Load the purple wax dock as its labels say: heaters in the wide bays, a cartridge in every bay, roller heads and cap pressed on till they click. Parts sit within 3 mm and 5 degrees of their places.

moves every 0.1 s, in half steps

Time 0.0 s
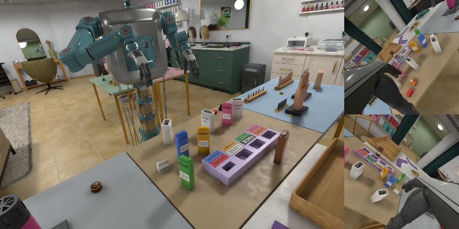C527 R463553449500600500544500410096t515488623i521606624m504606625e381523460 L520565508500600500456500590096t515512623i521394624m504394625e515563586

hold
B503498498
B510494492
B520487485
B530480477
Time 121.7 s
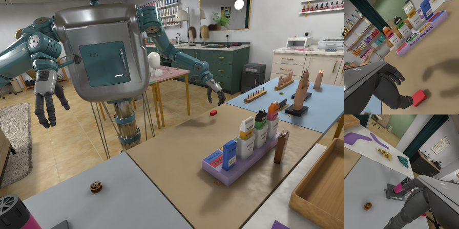C527 R404553374500600500512500401096t515488623i521606624m504606625e331523412 L552608491500600500431500572044t515483625i521424625m504424625e486533552

hold
hold
L500500500
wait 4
L500498497
hold
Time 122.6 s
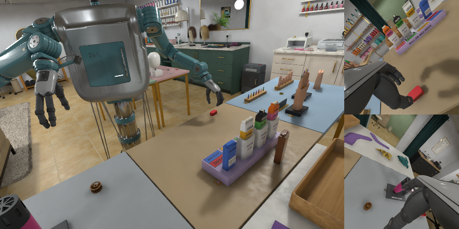C527 R404553374500600500512500401096t515488623i521606624m504606625e331523412 L551609492500600500431500572044t515483625i521424625m504424625e485532553

hold
hold
L500520500t500496500i501504500m500503500
L500538500t501491499i500504500m500503499
L498552499t500497500i500501500m500502500
L498554499t500494499i500503500m500502500
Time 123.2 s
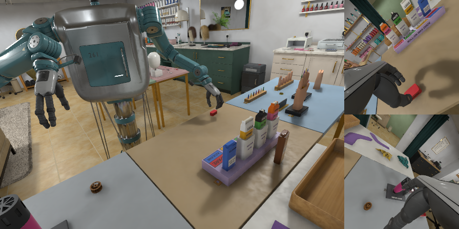C527 R404553374500600500512500401096t515488623i521606624m504606625e331523412 L551615492500600500431500572035t516477624i521427625m504426625e486535551

L500550500t500502500i500500501m500501500
L500540500t500502500
L500524500i500499500
hold
hold
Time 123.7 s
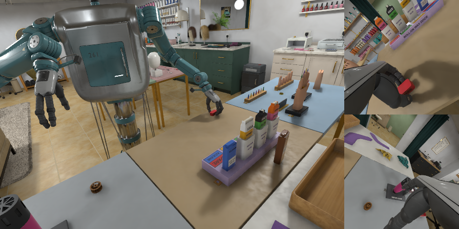C527 R404553374500600500512500401096t515488623i521606624m504606625e331523412 L551624492500600500431500572037t515479624i521427625m504427625e488538548

hold
Lt500496500i500505500m500504500
hold
Lt500496500i500505500m500504500
Lt500496500i500505500m500504500
Li500505500m500504500
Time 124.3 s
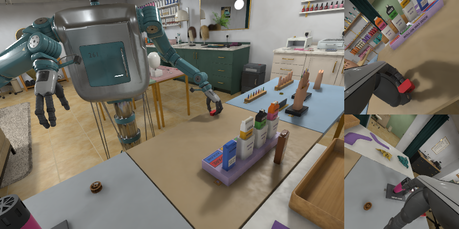C527 R404553374500600500512500401096t515488623i521606624m504606625e331523412 L551624492500600500431500572025t515474624i521434625m504433625e487538548

Lt500497500i500505500m500504500
Lt500496500i500505500m500504500
Lt500501500i500501500m500504500
Lt499500500i500502500m501500500
Lt501488497i500508497m500502499
